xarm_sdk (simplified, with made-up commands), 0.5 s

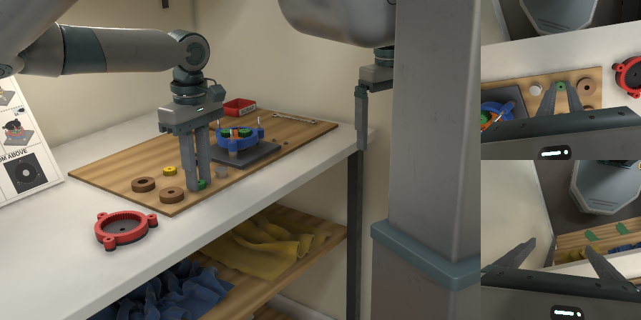R 415 -316 32, 0 0 -100, 0 100 0, 128. L 462 118 25, 0 0 -100, -38 93 0, 25. Base. Camera -481 466 486, 83 -39 -39, -45 -89 -7
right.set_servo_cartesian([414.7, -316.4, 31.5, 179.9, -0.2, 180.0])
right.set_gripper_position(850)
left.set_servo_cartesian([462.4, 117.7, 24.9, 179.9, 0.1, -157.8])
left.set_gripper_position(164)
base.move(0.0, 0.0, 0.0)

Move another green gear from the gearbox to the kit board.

right.set_servo_cartesian([414.7, -316.5, 31.5, 180.0, -0.1, 180.0])
left.set_servo_cartesian([462.5, 117.2, 28.7, 179.9, 0.2, -157.8])
left.set_gripper_position(243)
base.move(0.0, -0.1, 0.0)
